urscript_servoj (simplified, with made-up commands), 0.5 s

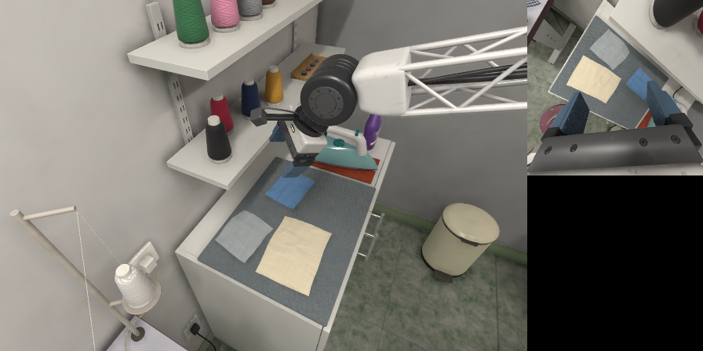R joints 69 7 6 94 0 46 -45, 335 -806 420, 16 -42 -89, -43 -84 32, 84. Camera 691 -476 825, -47 -54 -69, -73 69 -4
servoj([1.1982, 0.1284, 0.1097, 1.6375, 0.0001, 0.7960, -0.7794])
rq_move(27)

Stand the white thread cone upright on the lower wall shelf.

servoj([1.0833, 0.1694, 0.1632, 1.6347, -0.0053, 0.5354, -0.4523])
